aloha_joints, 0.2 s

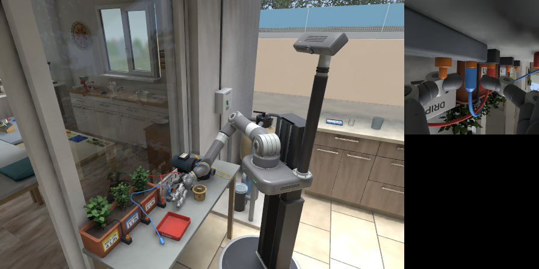R joints 94 86 44 114 -61 -25 -115, 570 -261 57, 89 15 -43, -17 99 1, 26, tips 0 -26 158, 30 114 166, 0 23 160, -30 112 166. Torso joints 869. Base. Camera 695 963 1018, -25 -88 -41, -96 28 -1
[1.647, 1.493, 0.765, 1.997, -1.066, -0.439, -2.002, 0.17, 0.000, -0.026, 0.158, 0.030, 0.114, 0.166, 0.000, 0.023, 0.160, -0.030, 0.112, 0.166, 0.869, 0.000, 0.000, 0.000]

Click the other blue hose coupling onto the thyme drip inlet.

[1.649, 1.491, 0.765, 1.999, -1.067, -0.439, -2.001, 0.17, 0.000, -0.026, 0.158, 0.030, 0.124, 0.158, 0.000, 0.023, 0.160, -0.030, 0.122, 0.159, 0.869, 0.000, 0.000, 0.000]
